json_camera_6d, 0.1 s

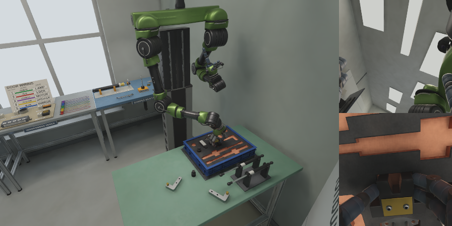R 332 206 1257, 3 83 56, -91 26 -33, 42, tips 0 -29 144, 12 30 146, -12 30 146. L 249 -347 1120, -29 -47 -84, -41 -73 55, 126, tips 0 75 145, 12 -74 147, -12 -74 147. Base. Camera 930, -7 -86 -51
{"right": {"position": [0.332, 0.206, 1.257], "rotation": [0.416, 0.495, -0.763, -0.909, 0.256, -0.330], "gripper": 0.042, "thumb": [0.000, -0.029, 0.144], "index": [0.012, 0.030, 0.146], "middle": [-0.012, 0.030, 0.146]}, "left": {"position": [0.249, -0.347, 1.120], "rotation": [0.866, -0.500, -0.017, -0.410, -0.728, 0.549], "gripper": 0.126, "thumb": [0.000, 0.075, 0.145], "index": [0.012, -0.074, 0.147], "middle": [-0.012, -0.074, 0.147]}, "base": [0.000, 0.000, 0.000]}

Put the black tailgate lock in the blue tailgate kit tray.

{"right": {"position": [0.331, 0.208, 1.259], "rotation": [0.415, 0.495, -0.764, -0.909, 0.257, -0.328], "gripper": 0.029, "thumb": [0.000, -0.030, 0.144], "index": [0.012, 0.031, 0.146], "middle": [-0.012, 0.031, 0.146]}, "left": {"position": [0.249, -0.347, 1.120], "rotation": [0.866, -0.500, -0.016, -0.410, -0.728, 0.550], "gripper": 0.126, "thumb": [0.000, 0.075, 0.145], "index": [0.012, -0.074, 0.147], "middle": [-0.012, -0.074, 0.147]}, "base": [0.000, 0.000, 0.000]}
